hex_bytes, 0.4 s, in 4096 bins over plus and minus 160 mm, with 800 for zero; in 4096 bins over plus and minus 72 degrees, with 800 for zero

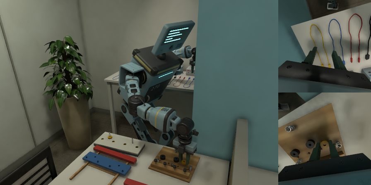R 200 761 882, 1 100 0, 79 -1 -61, 27. L 503 616 1927, 0 100 1, -61 -1 79, 50. Base. Camera 1547, -2 38 92, 100 5 0

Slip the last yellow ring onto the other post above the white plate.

7A54BF6CC800800800DD88008008008008008008AE800800800
